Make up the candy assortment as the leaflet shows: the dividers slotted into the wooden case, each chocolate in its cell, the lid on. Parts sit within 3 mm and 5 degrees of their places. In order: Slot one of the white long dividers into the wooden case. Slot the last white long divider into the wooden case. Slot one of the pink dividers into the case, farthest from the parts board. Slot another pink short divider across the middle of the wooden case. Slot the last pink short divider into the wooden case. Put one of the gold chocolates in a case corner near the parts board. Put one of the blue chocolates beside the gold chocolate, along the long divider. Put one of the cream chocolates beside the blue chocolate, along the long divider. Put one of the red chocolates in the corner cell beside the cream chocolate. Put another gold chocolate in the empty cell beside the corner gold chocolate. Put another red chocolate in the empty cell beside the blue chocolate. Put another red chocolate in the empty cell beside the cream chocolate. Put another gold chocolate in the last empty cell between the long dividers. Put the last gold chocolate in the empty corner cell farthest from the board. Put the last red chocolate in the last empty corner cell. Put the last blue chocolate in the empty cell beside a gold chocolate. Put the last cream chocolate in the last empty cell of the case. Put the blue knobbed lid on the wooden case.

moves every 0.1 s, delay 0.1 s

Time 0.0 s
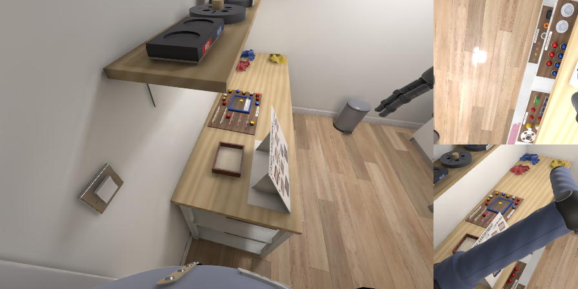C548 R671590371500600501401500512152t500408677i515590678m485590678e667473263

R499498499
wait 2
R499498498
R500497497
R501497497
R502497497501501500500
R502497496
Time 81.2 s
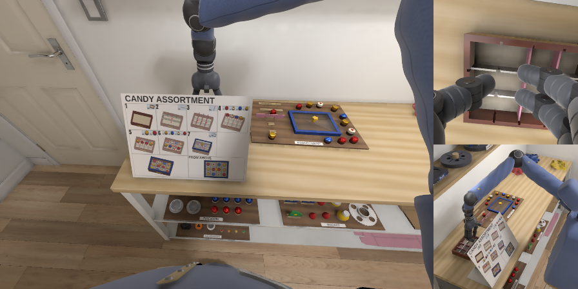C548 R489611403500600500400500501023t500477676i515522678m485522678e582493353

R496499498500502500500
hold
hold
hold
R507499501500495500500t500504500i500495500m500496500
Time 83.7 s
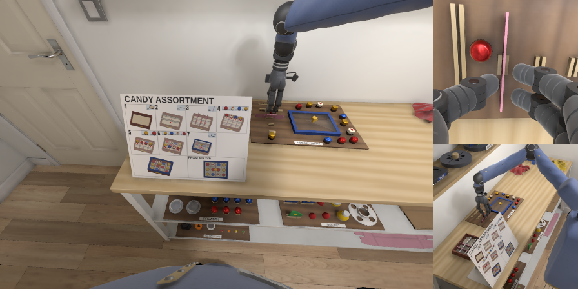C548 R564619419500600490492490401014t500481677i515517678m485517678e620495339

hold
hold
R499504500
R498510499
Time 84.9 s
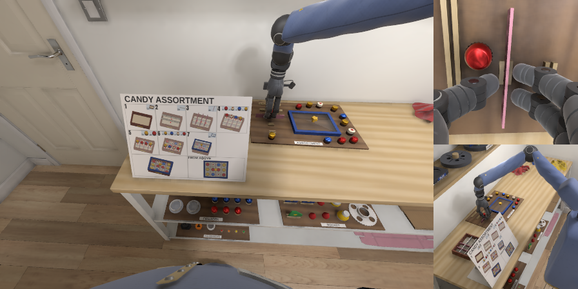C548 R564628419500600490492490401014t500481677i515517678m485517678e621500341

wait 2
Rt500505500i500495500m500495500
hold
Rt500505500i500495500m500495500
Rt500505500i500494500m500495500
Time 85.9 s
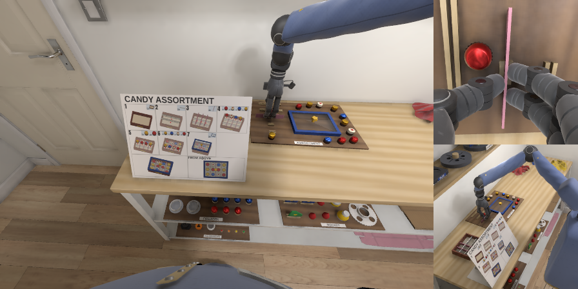C548 R564628419500600490492490401000t500488678i515510679m485510679e621500341

Rt500519489i500485492m500486492
Rt500518491i500486493m500487494
R499494499t500518491i500485493m500486494
R499486499
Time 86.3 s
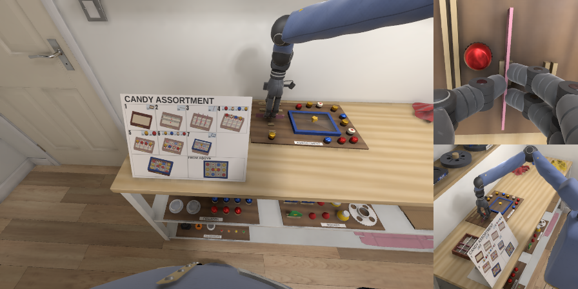C548 R564628419500600490492490401000t500490676i515509678m485509677e621501341

R497476499500503499500
R494467499500508499500
R481466498500516500500
R464474496500524500500e490498504
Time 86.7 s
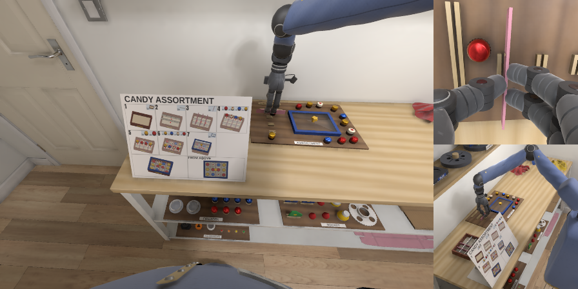C548 R563619418500600490486490401000t500490676i515509678m485509677e620496339

R450484495500529500500e485504510
R444493495500531500500e483511514
R444498494500531500500e483515516
R444499494500531500500e483517516
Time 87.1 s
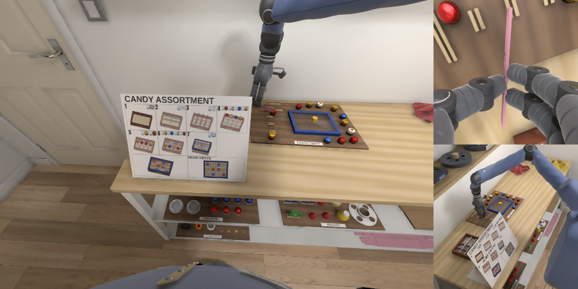C548 R544612417496600492448491415000t500490676i515509678m485509677e615496342

R444498495500531501500e478508513
R444499494500531501500e474501511
R444498494500530501500e474504512
R444498494501530501500
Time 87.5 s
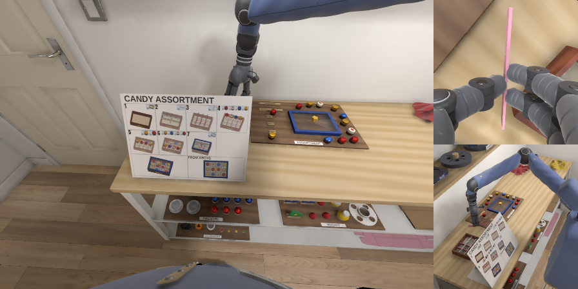C548 R520612415492600494415490448000t500490676i515509678m485509677e605499348

R450501495501528500500
R457504495500525500500
R468507496500519501500
R480510497500514501500
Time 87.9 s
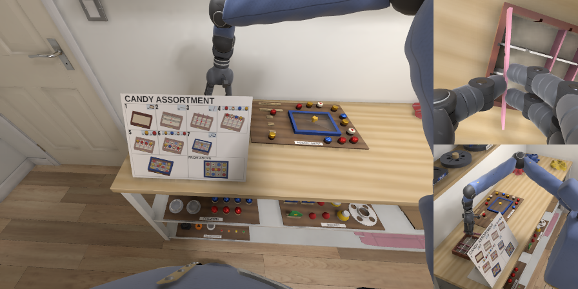C548 R498613413491600499401491487000t500490676i515509678m485509677e594504354

R489509498501509501500
R495507499501505500500
R499504499500503500500
R499501499
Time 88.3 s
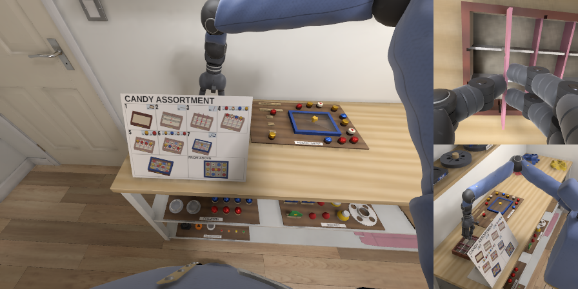C548 R492617413490599501401490502000t500490676i515509678m485509677e592508356

hold
hold
R499500497501500500500
R499501496502501499500
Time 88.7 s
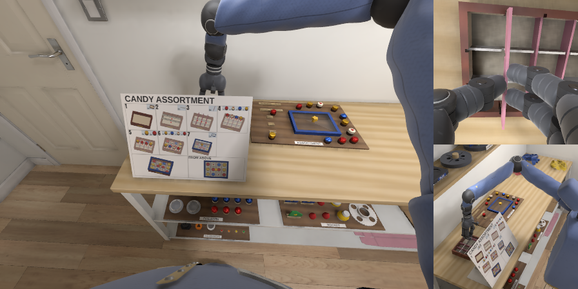C548 R492617413490599500401490504000t500490676i515509678m485509677e592509357

R500502497
R499502498e499500500
R499502499
R499501499
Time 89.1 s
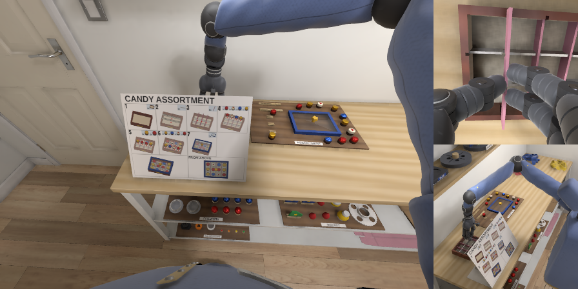C548 R493619412490600502401490504000t500490676i515509678m485509677e592509356

R500501499
hold
R498499500
R497500500
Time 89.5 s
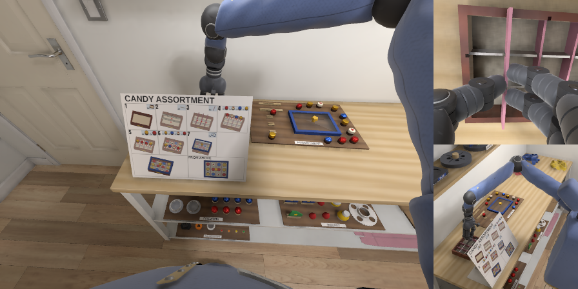C548 R493619412490600502401490504000t500490676i515509678m485509678e592509356

R498501500
R500501499
hold
hold
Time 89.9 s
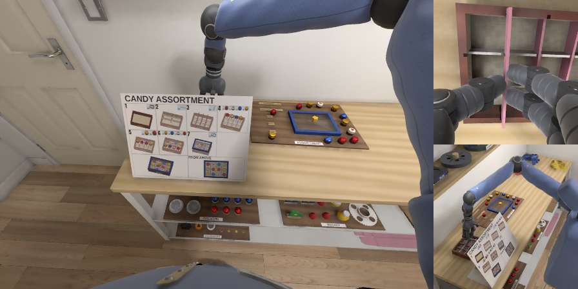C548 R493620412490600502401490504000t500490676i515509678m485510678e592509357

hold
R499496499
R499492499
R499490499501500500500
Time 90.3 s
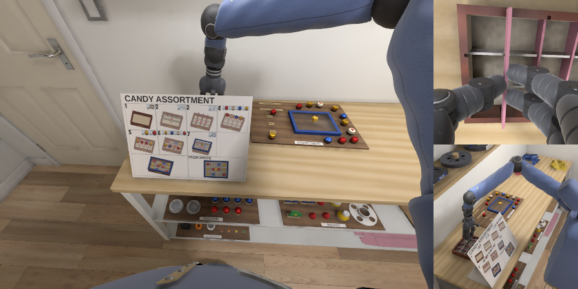C548 R493619412490600502401490504000t500490676i515509678m485509678e592509356

R499492499
hold
hold
hold
R499501500
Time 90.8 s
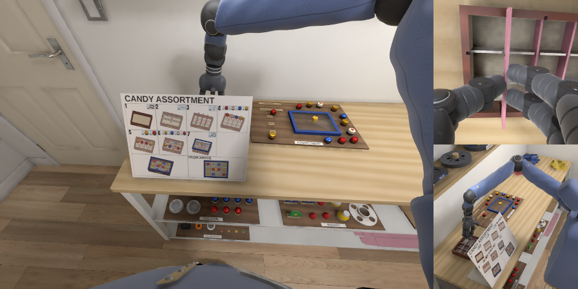C548 R493617412490599503401490504000t500490676i515509678m485509678e593508356

R499503501
R499503500
R498503499
R499502499
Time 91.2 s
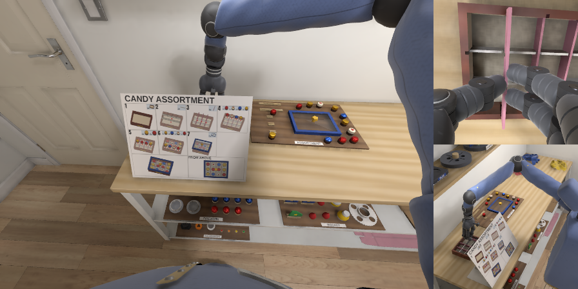C548 R493619412490599503401490504000t500490676i515509678m485509678e592509356

R499501499
R500500500
R500500500
R499500499t500517492i500485493m500485493
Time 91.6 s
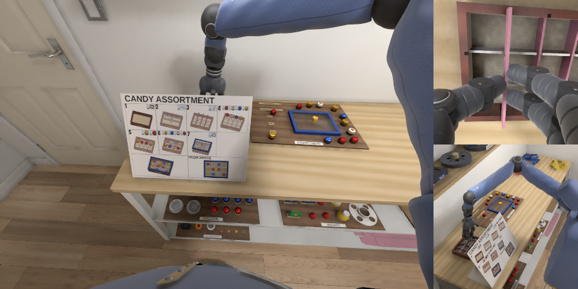C548 R493620413490599503401490504000t500490676i515509678m485509678e592509357

R497500498
R498501498
R499501499
R500501500500501500500
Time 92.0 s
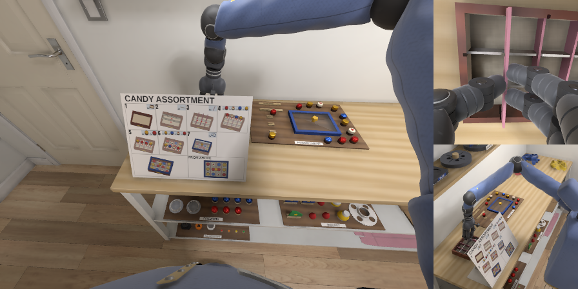C548 R492620412490600502401490504000t500490676i515509678m485509678e592510357

hold
hold
hold
R499495499
R499492499
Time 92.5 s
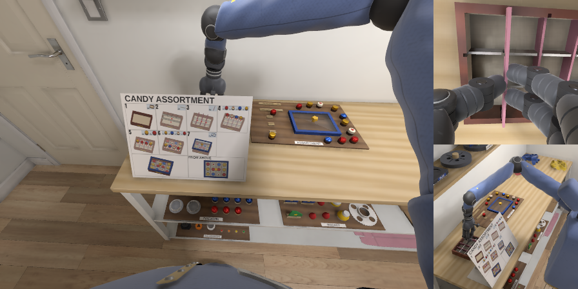C548 R493620412490599502401490505000t500490676i515509677m485509678e592510357

R499491499
R499491499
hold
hold
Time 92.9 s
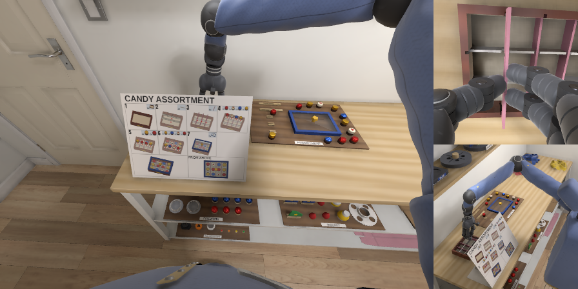C548 R492617412490599503401490505000t500489676i515509677m485509678e593509356

R499500499
hold
hold
hold
R499501501499500499500
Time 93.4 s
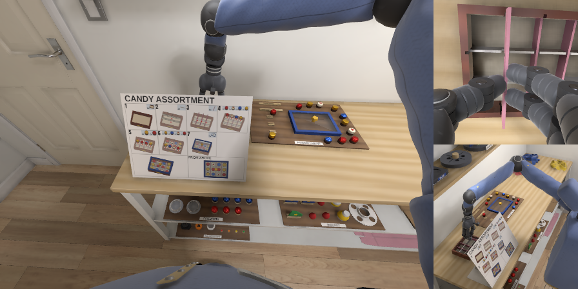C548 R492617412490599502401490505000t500489676i515509677m485509678e592508356

R499503502498500499500
R499503501
R499503499
R499502499
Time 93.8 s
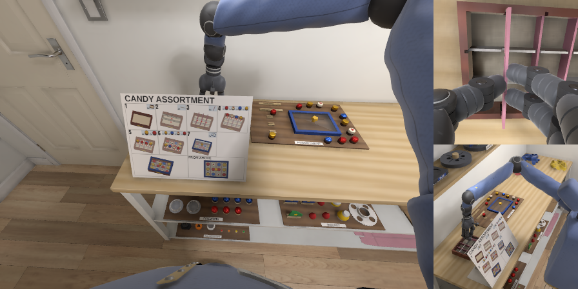C548 R493619413491600501401491505000t500489676i515509677m485509678e591509357

R499501499
R500500499
R500500499e498500501
R499500499e496499501
